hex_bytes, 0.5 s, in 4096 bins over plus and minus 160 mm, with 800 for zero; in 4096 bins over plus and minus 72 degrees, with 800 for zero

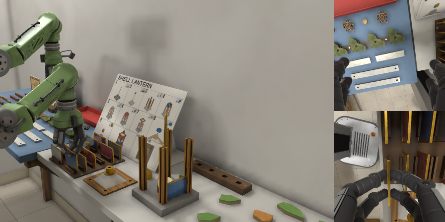R -317 478 1050, 0 100 0, 74 0 67, 0, tips 18 -8 146, 18 7 146, -18 7 146, -18 -8 146. L -464 338 1396, 0 100 0, 47 0 -88, 126, tips 18 74 147, 18 -74 147, -18 -74 147, -18 74 147. Base. Camera 561, 0 30 95, 100 -1 0

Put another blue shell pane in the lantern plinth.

4F4A1F5107FE80480EFFF800800800800800800800800800800800800800800800800800800000800800800800800800800800800800800800800800800
